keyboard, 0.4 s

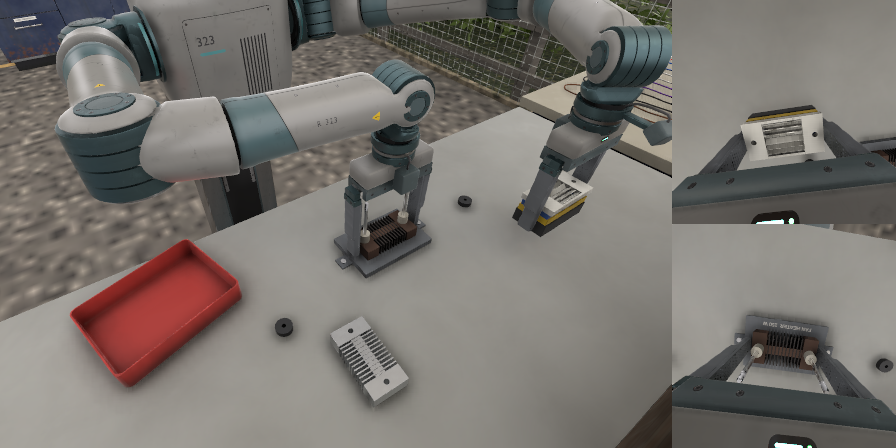R 81 483 474, -1 100 0, 84 1 55, 122. L 368 445 491, 0 100 0, -84 0 -55, 110. Base. Camera 512, -1 70 72, 100 1 0

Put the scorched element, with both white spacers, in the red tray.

R> r6 x22 L> x10
